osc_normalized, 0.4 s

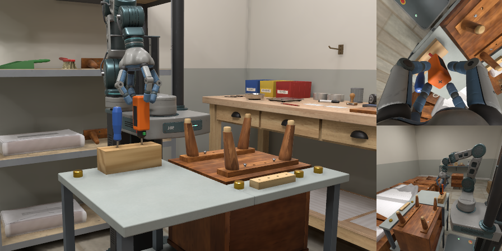R 327 -218 218, 21 1 -98, 98 1 21, 60, tips 0 -40 157, 39 0 157, 0 39 158, -39 0 158. Base. Camera 1450 -780 321, -82 55 -15, 55 83 0

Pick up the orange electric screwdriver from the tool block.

[0.000, 0.001, -0.109, 0.000, 0.000, 0.000, 0.25, 0.000, 0.000, 0.000, 0.000, 0.000, 0.000, 0.000, 0.000, 0.000, 0.000, 0.000, 0.000, 0.000, 0.000, 0.000]
